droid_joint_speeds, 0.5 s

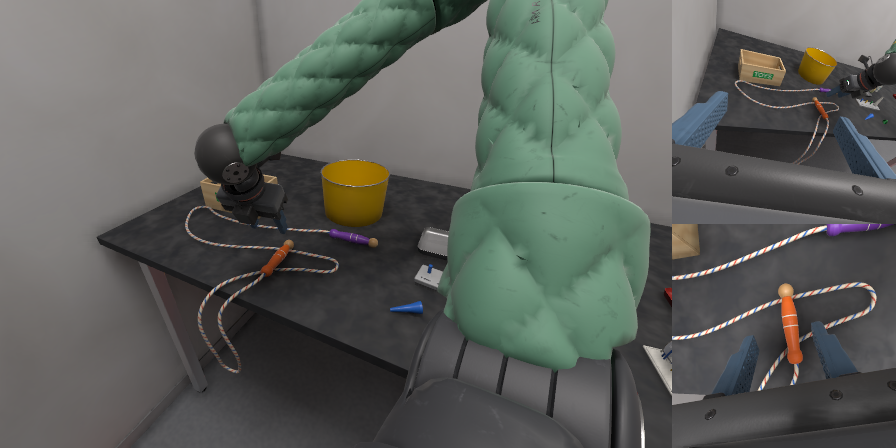R joints -15 132 12 139 88 -72 -47, 541 -418 121, 19 -43 -88, -93 -36 -3, 56. L joints 63 16 -27 90 -76 80 -28, 830 -30 308, -10 -96 -26, -99 7 12, 110. Torso joints 477. Camera 114 -74 458, 50 -68 -53, -80 -59 1

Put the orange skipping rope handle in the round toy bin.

[-0.15, -0.06, 0.05, -0.03, -0.03, -0.03, 0.09, 0.49, 0.00, 0.00, 0.00, 0.00, 0.00, 0.00, 0.00, 0.00, 0.001]
